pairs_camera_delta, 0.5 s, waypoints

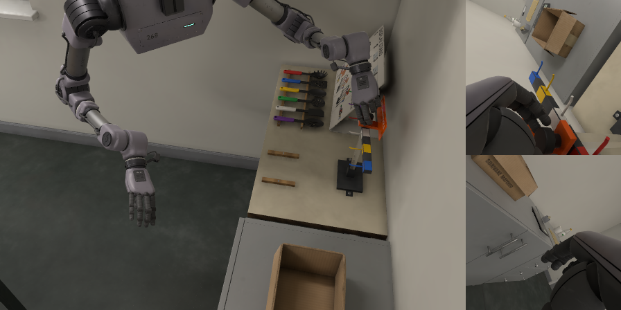R -275 179 1263, -16 95 28, 51 32 -80, 96, tips 15 -12 123, 26 105 124, 5 106 125, -16 106 122, -40 102 103. L 421 -123 1302, 45 69 57, 23 -71 67, 36, tips 15 -22 124, 23 -73 125, 5 -72 124, -11 -40 61, -27 -38 56. Base. Camera 1148, -1 -69 -72

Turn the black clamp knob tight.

R: position x=+0 y=+1 z=+0 | L: position x=-1 y=+0 z=-2 rotation rx=-0.7 ry=-22.1 rz=-24.0 grip=-25 thumb thumb_x=+1 thumb_y=-20 thumb_z=-4 index index_x=-1 index_y=+13 index_z=-2 middle middle_x=+0 middle_y=+11 middle_z=-1 ring ring_x=+0 ring_y=+0 ring_z=+3 little little_x=+0 little_y=+0 little_z=+2 | base forward=+0 left=+0 turn_left=+0.0
